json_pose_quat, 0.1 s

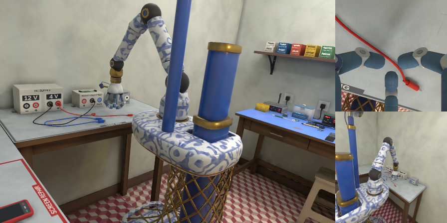R 428 94 40, 0 0 -100, -5 -100 0, 19, tips 0 -17 133, 15 9 133, -15 9 133. Base. Camera -668 797 417, 67 -69 -27, -69 -71 12
{"arm": {"position": [0.428, 0.094, 0.040], "rotation": [0.001, -1.000, 0.024, 0.000], "gripper": 0.019, "thumb": [0.000, -0.017, 0.133], "index": [0.015, 0.009, 0.133], "middle": [-0.015, 0.009, 0.133]}, "base": [0.000, 0.000, 0.000]}

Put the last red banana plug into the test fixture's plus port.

{"arm": {"position": [0.424, 0.086, 0.022], "rotation": [0.001, -0.999, 0.040, 0.003], "thumb": [0.000, -0.018, 0.133], "middle": [-0.016, 0.009, 0.133]}}
